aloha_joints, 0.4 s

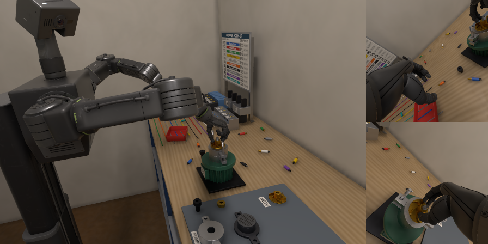R joints 98 18 -110 97 57 -67 90, 563 -4 178, 0 0 -100, 100 0 0, 25, tips 13 21 104, 20 59 105, 6 57 105, -8 34 55, -18 33 50. L joints 123 76 -124 133 60 -64 65, 451 271 240, 0 0 -100, -100 0 0, 38, tips 12 -14 104, 20 -65 106, 6 -65 106, -9 -34 55, -18 -33 50. Torso joints 832. Base. Camera 285 -818 604, 17 91 -37, 97 -22 -9
[2.138, 1.328, -2.164, 2.330, 1.055, -1.120, 1.134, 0.47, 0.012, -0.014, 0.104, 0.020, -0.065, 0.106, 0.006, -0.065, 0.106, -0.009, -0.034, 0.055, -0.018, -0.033, 0.050, 1.713, 0.317, -1.921, 1.685, 0.992, -1.173, 1.572, 0.31, 0.013, 0.021, 0.104, 0.020, 0.059, 0.105, 0.006, 0.057, 0.105, -0.008, 0.034, 0.055, -0.018, 0.033, 0.050, 0.832, 0.000, 0.000, 0.000]

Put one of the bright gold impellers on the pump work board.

[2.138, 1.329, -2.164, 2.330, 1.056, -1.119, 1.133, 0.48, 0.012, -0.014, 0.104, 0.020, -0.065, 0.106, 0.006, -0.065, 0.106, -0.009, -0.034, 0.055, -0.018, -0.033, 0.049, 1.704, 0.317, -1.927, 1.685, 0.977, -1.166, 1.580, 0.18, 0.013, 0.025, 0.104, 0.020, 0.054, 0.105, 0.006, 0.050, 0.105, -0.008, 0.034, 0.056, -0.018, 0.033, 0.050, 0.832, 0.000, 0.000, 0.000]
